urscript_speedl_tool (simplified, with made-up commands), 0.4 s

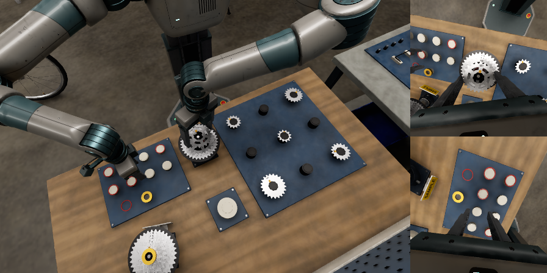R -284 708 210, 0 100 0, -56 0 83, 53. L -63 648 316, -6 100 -7, 71 10 70, 95. Base. Camera 799, -5 90 43, 100 6 0

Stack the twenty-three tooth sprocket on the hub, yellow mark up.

right: speedl(in_tool([0.097, 0.014, 0.069, 0.00, 0.00, 0.00]), a=5)
right: rq_move(149)
left: speedl(in_tool([-0.001, -0.001, 0.006, 0.01, -0.01, 0.01]), a=5)
left: rq_move(87)
set_base([0.000, 0.000, 0.000])
